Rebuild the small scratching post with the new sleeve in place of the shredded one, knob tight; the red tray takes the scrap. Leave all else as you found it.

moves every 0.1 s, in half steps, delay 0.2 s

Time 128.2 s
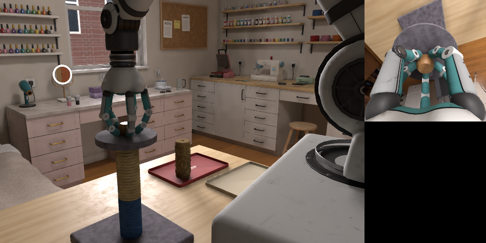C514 R467547430500600500587500450036t500475645i524492646m515521646r485522646l475491647e530431376

R497502503499428498500i503499501r499501501l498499500
R497504503499400498500
R497504505500392500500l501500500
R499502504500392500500
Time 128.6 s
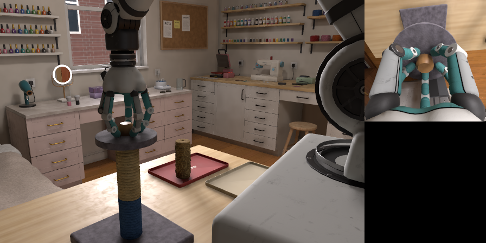C514 R467547430500600500599500483046t500469646i530490646m518526647r481526646l470490646e530431376

R499502504500392500500
R497504505500392500500
R497504505500392500500
R497504505499392498500
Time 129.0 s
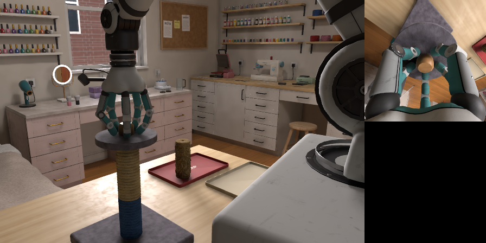C514 R467546430500600501581500559046t500469646i530490647m519526647r482525647l470490646e530431376

R499502504499392498500
R499502504500392500500
R499502504500390500500
R497504505500390500500
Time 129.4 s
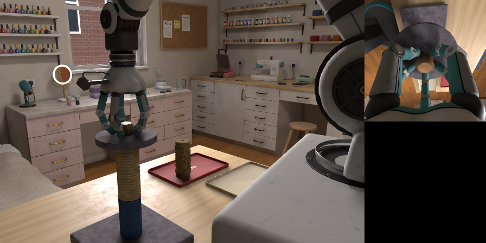C514 R467547430500600500524500597046t500469646i530490647m519526647r482525647l470490646e530431376

R497504505499392498500
R497504505499392498500
R497502503500392500500
R499502502500392500500
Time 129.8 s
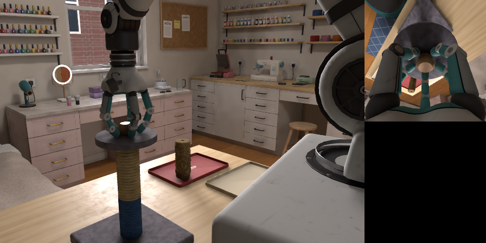C514 R467546430500600500446500584046t500469646i530490647m519526647r482525647l470490646e530431376

R499504504500392500500
R499504504499392498500
R497504505499392498500
R497502503500390500500
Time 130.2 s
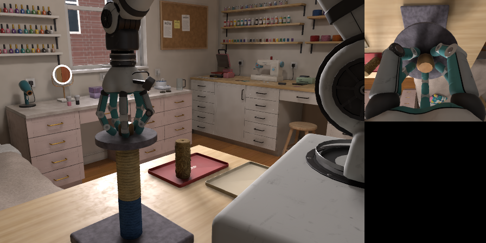C514 R468546430500600500401500510046t500469646i530490647m519526647r482525647l470490646e531431376

R499502504500390500500
R499502504500392500500
R497504505500392500500m500499500
R497504505500392500500t500503500i497501500m497496500r502497500l503501500
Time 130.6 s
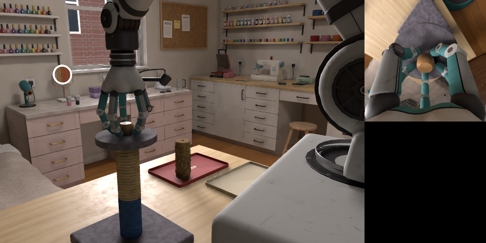C514 R468546430500600500424500435046t500469646i530490647m519526647r482525647l470490646e530431376

R499504504500392500500t500504500i496502500r503496500l504501500
R499504502500420500500t500505500i495502500m496496500r503496500l504502500
R499502502500462500500t500504500i495502500m497495500r503496500l504502500
Rt500504500i495502500m497495500r503496500l504502500
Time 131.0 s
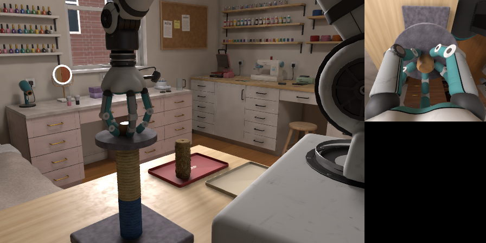C514 R468546430500600500492500400039t500472646i527491647m516522647r484522647l473491646e530431377

Rt500505500i495502500m499499499r503496500l505501500
R497504505t500507497i490503495m493490494r506491495l510503495
R497504505500528500500t500519489i474508483m483476482r517477482l526508483
R497504505500570500500t500529480i461512468m475465468r525466467l539512469
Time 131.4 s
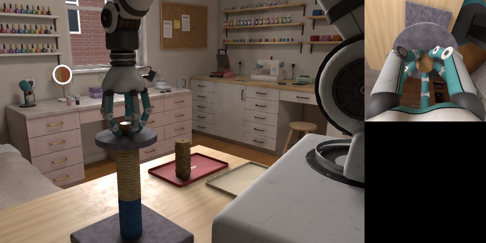C514 R467546430500600500501500400034t500476647i524492647m515521647r485520648l476492647e531431376

R497502505500596500500t500531478i459514465m474464464r525464464l540513466
R497502505500604500500t500530479i460515466
R497502505498604501500l539513468
R497502505498604501500r523464465
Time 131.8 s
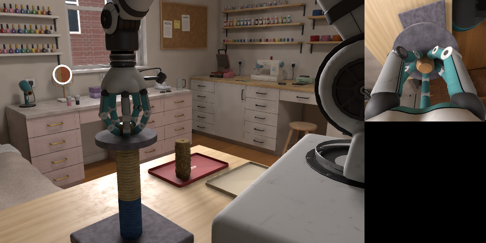C514 R467547430500600500459500409030t500478646i522492646m514519646r487520646l478493645e530431376

R497502505500604500500i461515466
R497502505500604500500
R497502505500606500500
R497502505500606500500
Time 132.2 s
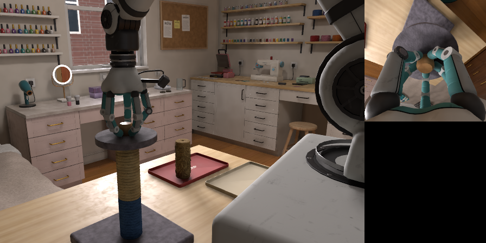C514 R468547430500600500404500472030t500478645i522492646m514519646r487520646l478493645e530431376

R497502505498604501500
R497502505498604501500
R497502505500604500500i461516466
R497502505500604500500
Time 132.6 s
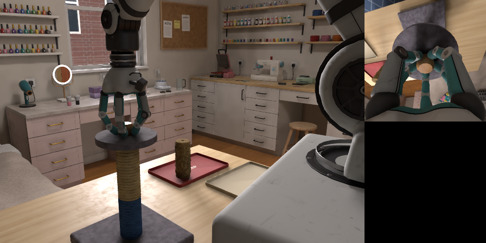C514 R468547429500600500412500547030t500478645i522492646m514519646r487520646l478493645e530431376

R498502507500606500500
R498504507498606501500
R498504507500602500500
R498502507500570500500i461517466m473465465r522463465
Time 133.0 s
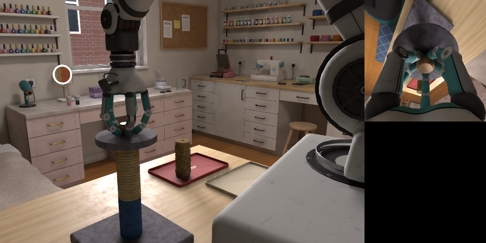C514 R468547429500600500461500592030t500478645i522492646m514519646r488520646l478493645e530431376

R498502507500530500500
Ri462519466r520462466l539510469
hold
R498502507500502500500
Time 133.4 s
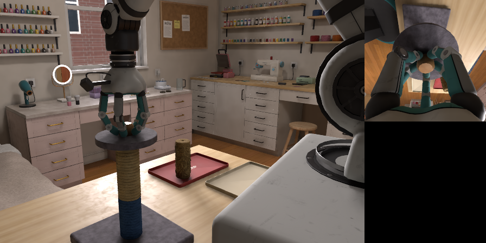C514 R468547429500600500510500599030t500478645i521491646m515518646r489520646l478494645e530431376

R498502507500518500500i462520466m471466465
R498502507500540500500
R498502507500552500500i462521466r519461466
R498502507500556500500
